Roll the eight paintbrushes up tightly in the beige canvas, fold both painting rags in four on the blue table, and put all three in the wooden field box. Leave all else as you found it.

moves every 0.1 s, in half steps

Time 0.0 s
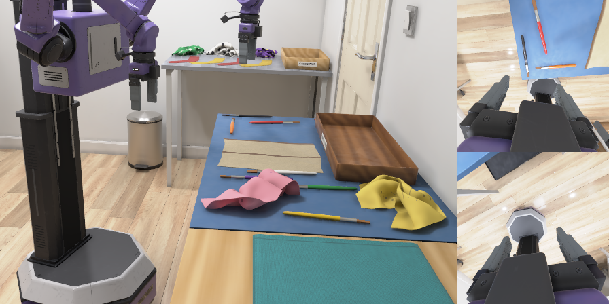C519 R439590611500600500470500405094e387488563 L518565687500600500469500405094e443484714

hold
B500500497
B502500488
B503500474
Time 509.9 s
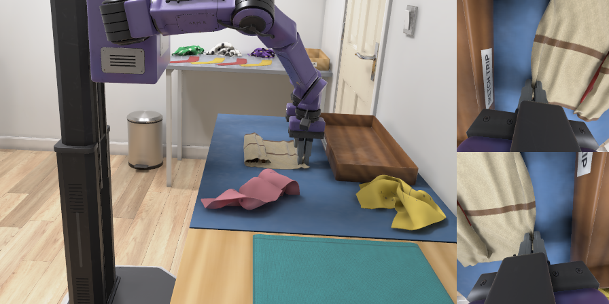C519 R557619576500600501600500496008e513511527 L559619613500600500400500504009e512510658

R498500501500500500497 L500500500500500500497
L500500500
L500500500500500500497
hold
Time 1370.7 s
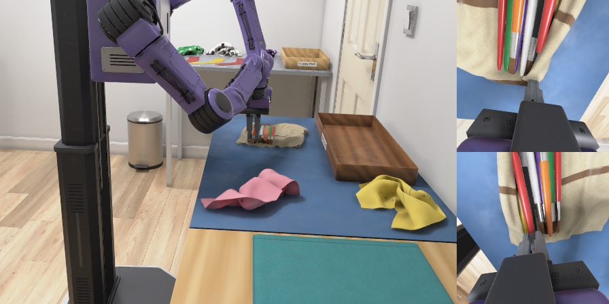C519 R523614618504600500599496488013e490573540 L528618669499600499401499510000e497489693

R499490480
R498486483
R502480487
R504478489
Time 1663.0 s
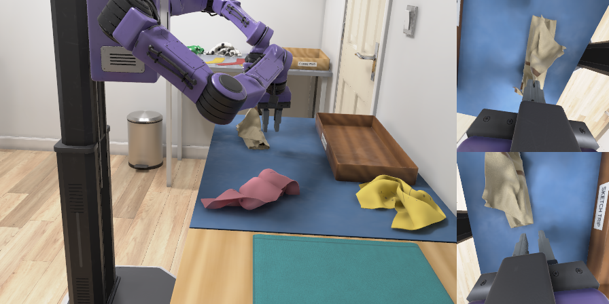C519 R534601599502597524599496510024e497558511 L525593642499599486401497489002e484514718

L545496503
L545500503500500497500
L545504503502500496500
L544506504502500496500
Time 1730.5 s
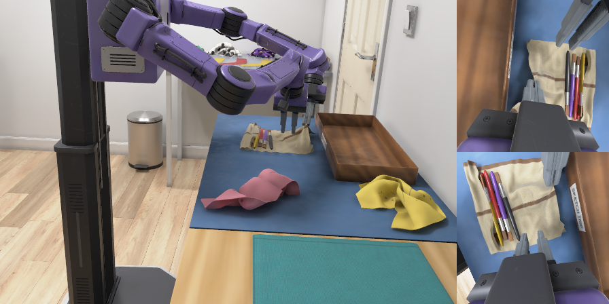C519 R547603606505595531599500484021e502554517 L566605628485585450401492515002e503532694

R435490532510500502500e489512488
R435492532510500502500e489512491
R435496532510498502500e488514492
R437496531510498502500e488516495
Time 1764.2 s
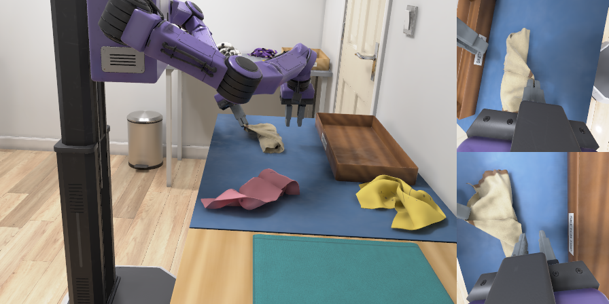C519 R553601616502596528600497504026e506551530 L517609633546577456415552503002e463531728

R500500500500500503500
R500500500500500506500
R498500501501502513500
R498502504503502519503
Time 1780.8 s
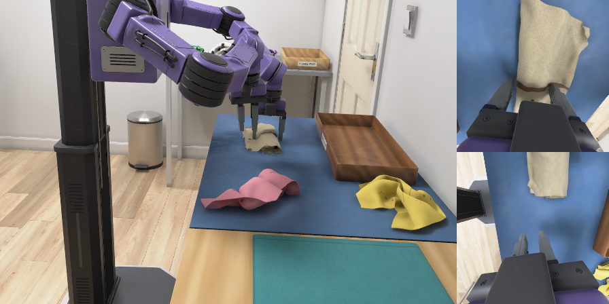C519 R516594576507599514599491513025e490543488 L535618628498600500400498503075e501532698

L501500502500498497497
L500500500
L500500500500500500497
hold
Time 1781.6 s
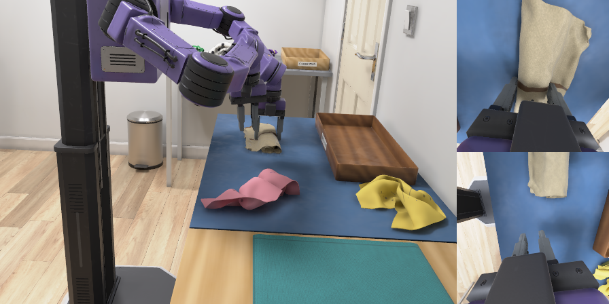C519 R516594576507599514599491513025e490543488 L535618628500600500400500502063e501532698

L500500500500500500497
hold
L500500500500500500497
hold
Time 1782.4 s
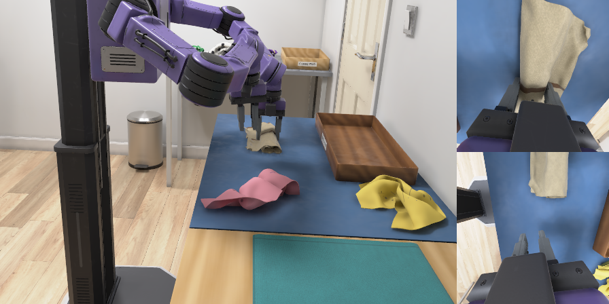C519 R516594576507599514599491513025e490543488 L535618628499600500400499502051e501532698

L500500500500500500497
hold
hold
hold
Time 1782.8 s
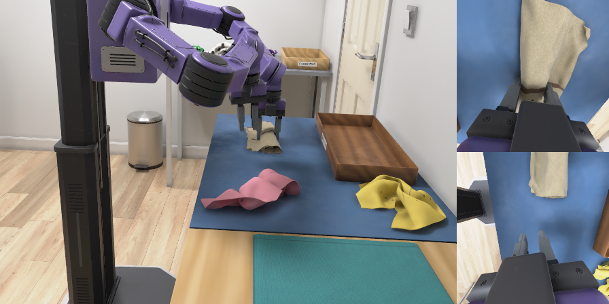C519 R516594576507599514599491513025e490543488 L535618628499600500400499502049e501532698

hold
hold
hold
hold
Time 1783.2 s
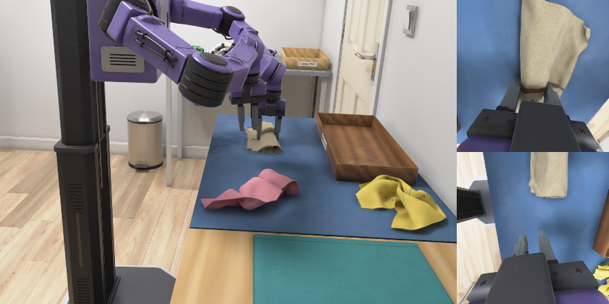C519 R516594576507599514599491513025e490543488 L535618628499600500400499502049e501532698

hold
hold
hold
hold
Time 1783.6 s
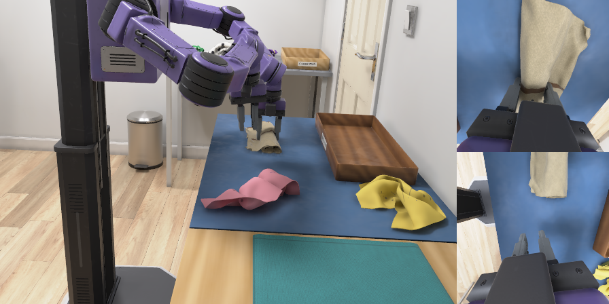C519 R516594576507599514599491513025e490543488 L535618628499600500400499502049e501532698

L500498500499500493500
L500496500498500489500
L500494500498500483500
L498494501499500480497
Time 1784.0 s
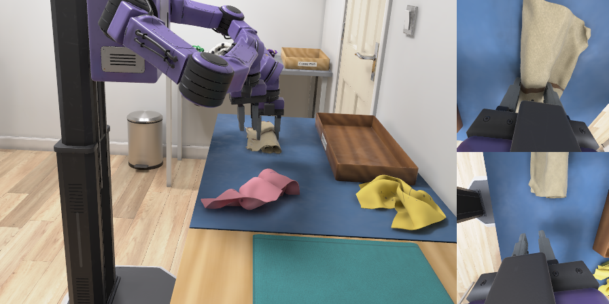C519 R516594576507599514599491513025e490543488 L535618628505600500400505502048e500532699

L498494501499500477496
L498494501499500474500
L500494500499500474497e488506516
L499494498499500477500
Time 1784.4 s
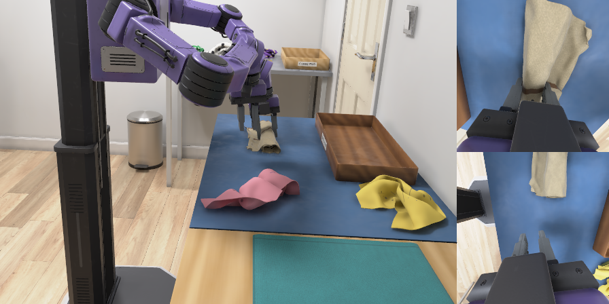C519 R516594576507599514599491513025e490543488 L535617628517599499401517502042e499531702

L497494500499500480497
L500494500500500482500
L499496498499500487497
hold
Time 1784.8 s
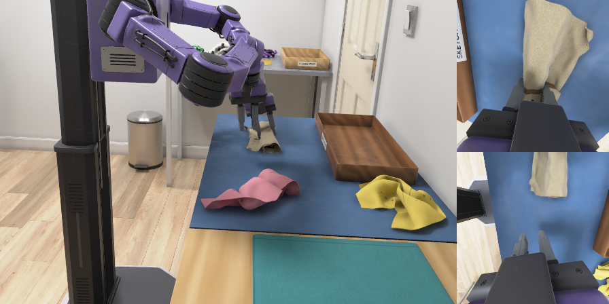C519 R516594576507599514599491513025e490543488 L535616628529596499404529502036e497532703

hold
hold
hold
hold
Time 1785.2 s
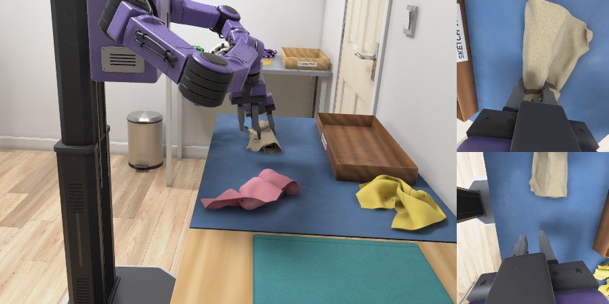C519 R516594576507599514599491513025e490543488 L535616628530595499405530502036e497532703

hold
hold
hold
hold
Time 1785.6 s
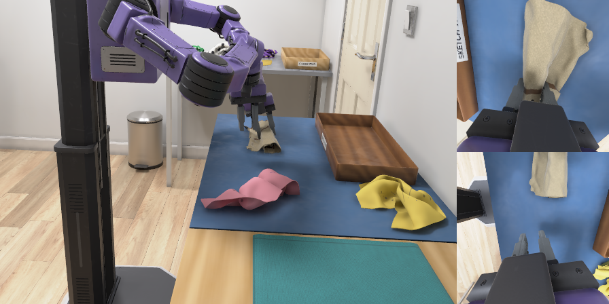C519 R516594576507599514599491513025e490543488 L535616628530595499405530502036e497532703

hold
L500500500501500504497
L500502500501500510496
L501502502501500513500
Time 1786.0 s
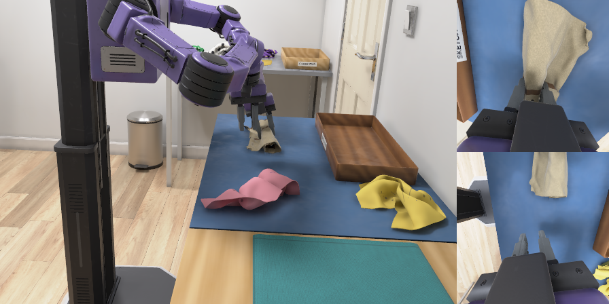C519 R516594576507599514599491513025e490543488 L535616628528596499404528502032e498532703

L500502500501500513500
L500502500501500510500
L500502500501500507500
L500502500500500506497
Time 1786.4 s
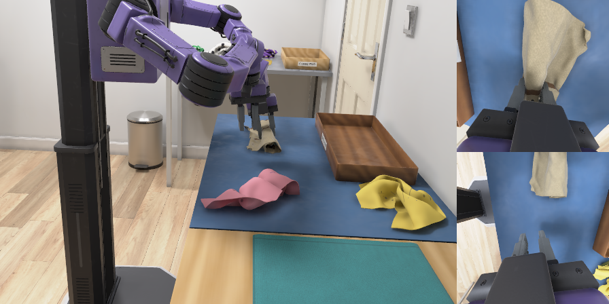C519 R516594576507599514599491513025e490543488 L535616628522598499402522502032e498531702

L498502501500500503496
L498502501498500501509
L498502501500500500500
hold
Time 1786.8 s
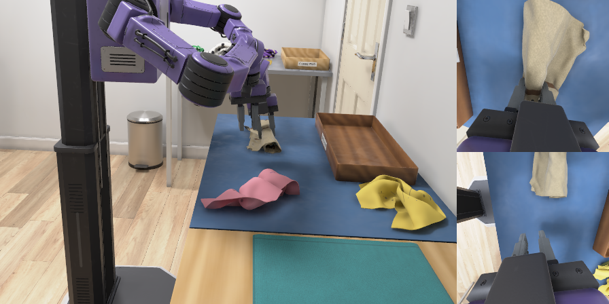C519 R516594576507599514599491513025e490543488 L535616628521598499402521502031e498531702

hold
hold
hold
hold
hold
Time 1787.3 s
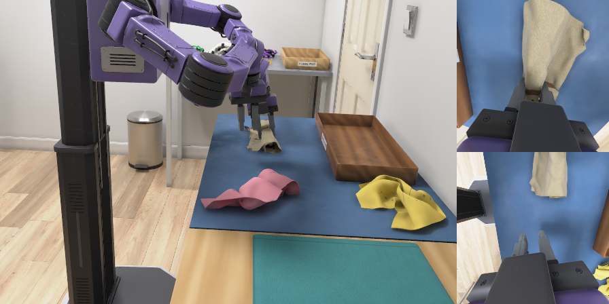C519 R516594576507599514599491513025e490543488 L535616628521598499402521502031e498531702

L500498500
L500496500
L501490502
L501488502
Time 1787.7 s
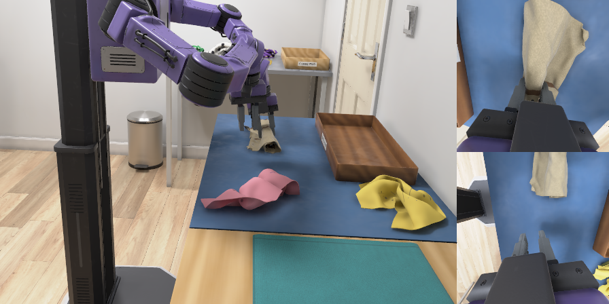C519 R516594576507599514599491513025e490543488 L535616628521598499402521502031e498531702

L500484500
L499482498
L499482498
L502482499500500500497
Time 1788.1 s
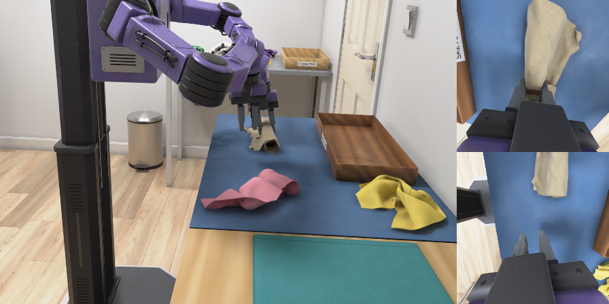C519 R516594576507599514599491513025e490543488 L535613628521598499402521502030e498529703

L500486500500500500496
L500488500
hold
hold
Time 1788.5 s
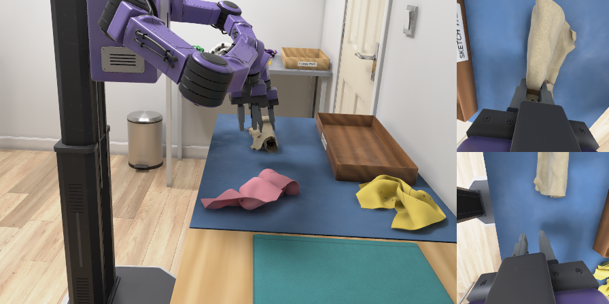C519 R516594576507599514599491513025e490543488 L535611628521598499402521502027e498528703

hold
hold
hold
hold
L500498500
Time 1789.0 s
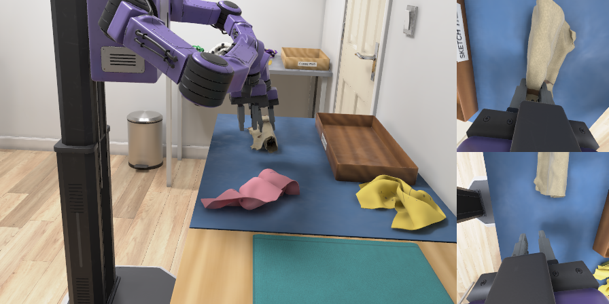C519 R516594576507599514599491513025e490543488 L535611628521598499402521502027e498528703

hold
hold
R499502498 L500498500500500497500
R499504498503500500500 L503496500500500494500
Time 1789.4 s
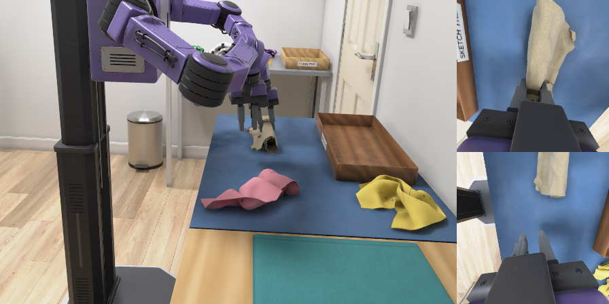C519 R516594576507599514599491513025e490543488 L535611628521598499402521502027e498528703

R497506497504500499500 L506492500501500489500e494506508
R496510495507500499500 L507490499498500483500e492504509
R495512494508500501500 L510488499497500479500e491506511
R493514492510502499500 L513486499497500476500
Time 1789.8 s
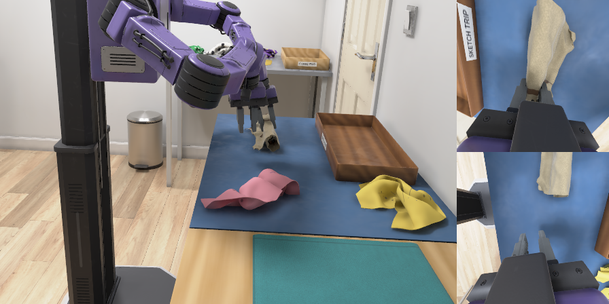C519 R516596576507598517599491512025e487544486 L536609628529596499404529502027e497528704

R493516492510500499500 L514486498499500474500
R493516492510500499500 L514486498499500474500
R493516492510500499500 L514488498499500474500
R493516492510502499500 L517488498499500474500
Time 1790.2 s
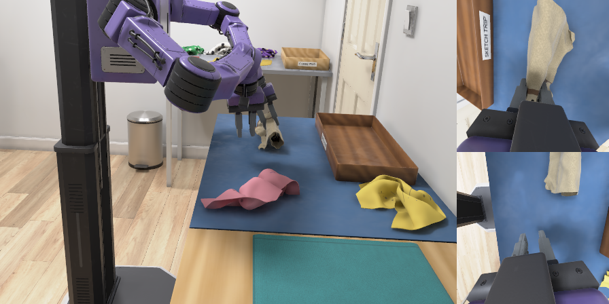C519 R515598575507597522599490512025e483545483 L538607628541591498409541502027e496529705

R493516495510502499500 L518490500498500473500
R495516494511502501500 L518490500498500473500
R495516494511500501500 L518490500498500473500
R493516492510500499500 L518490500499500474500e494516502
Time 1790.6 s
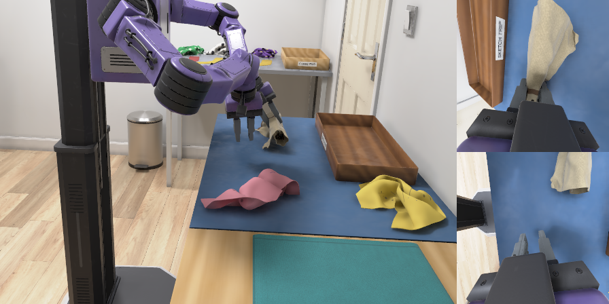C519 R514601573508596529599489510025e478545480 L542606628556583497417556502027e496530706

R493516492510500499500 L520492499500500473500e496518501
R493516492510500499500 L517494498499500474500e496520498
R495514494510500499500 L517494498499500474500e497518497
R495514494508502501500 L516494500499500477500
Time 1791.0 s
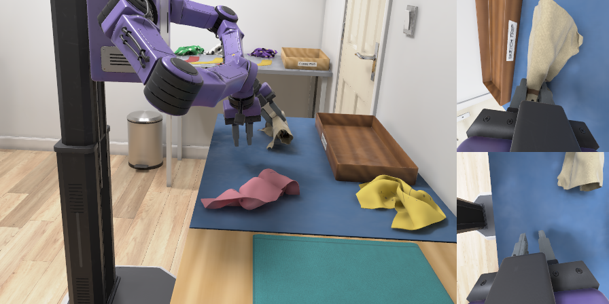C519 R513604572508594534599488510025e474544477 L545605627568573497427568501027e495533706

R496510495 L513496499500500482500
R497506497506500500500 L507498499499500487500
R497504497503500500500
L503498500500500497497
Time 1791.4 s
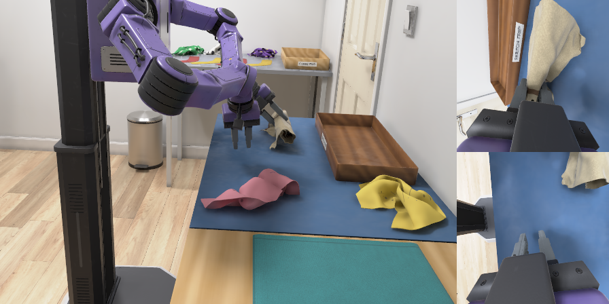C519 R512605571508592537599488509025e472544476 L547604627574567497433574501027e495535706

L500498500499500498496
hold
hold
L500500500
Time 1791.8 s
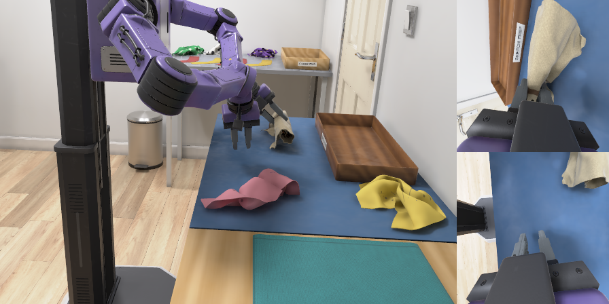C519 R512605571508592537599488508025e472544476 L547604627574567497433574501025e495535706

L500500500500500500496
L500500500500500500509
hold
L500498500500500500509
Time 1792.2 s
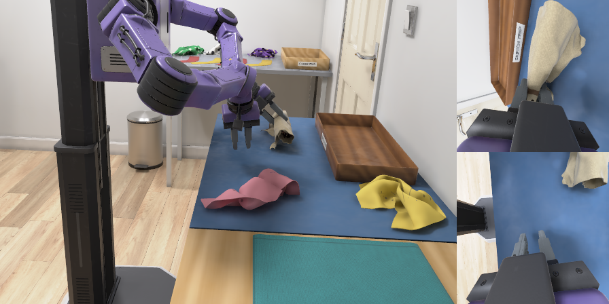C519 R512605571508593537599488508025e472544476 L547604627574567496433574501025e495535706

hold
hold
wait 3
L501498502
L503496500
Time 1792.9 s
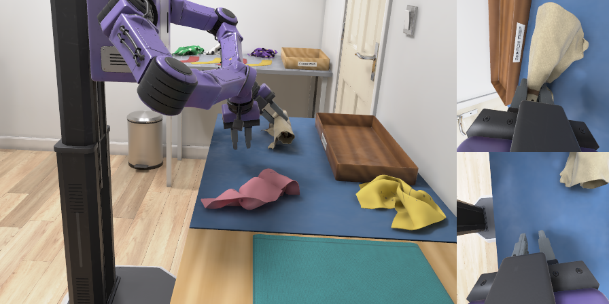C519 R512605571508593537599488509025e472544476 L547604627574567496433574501025e495535706

L506492500502500499500
L507490499
L507488499500500497500
L510486499
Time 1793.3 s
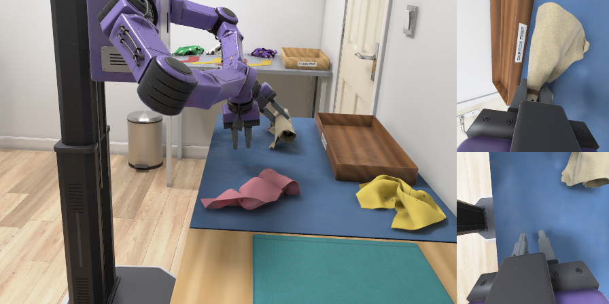C519 R512605571508593537599488509025e472544476 L548603627575567497433575501025e495534706

L513484499499500496500
L517482498
L520482499499500496500
L523482499
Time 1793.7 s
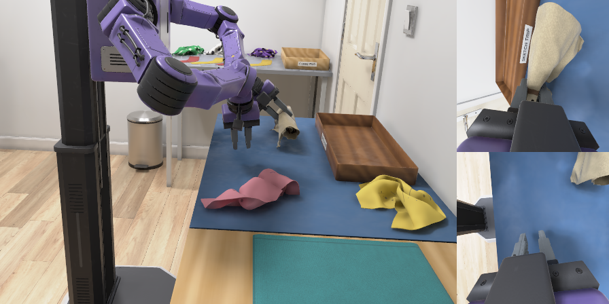C519 R512605571508593537599488509025e472544476 L551600627576565497435576501025e495533706

L523484499499500496500
L523484499
L523486499500500494500
L523486499
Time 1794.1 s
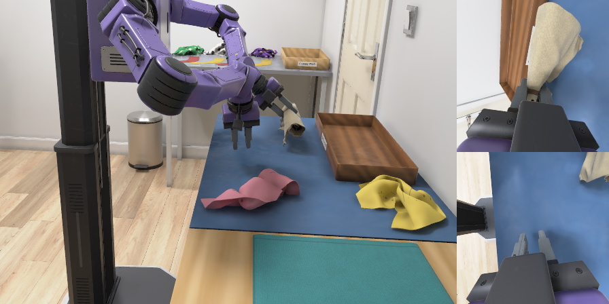C519 R512605571508593537599488509025e472544476 L555597627577563496437577501025e496531705

L523490499
L524494497500500497500
L524500497e503506495
L521506500
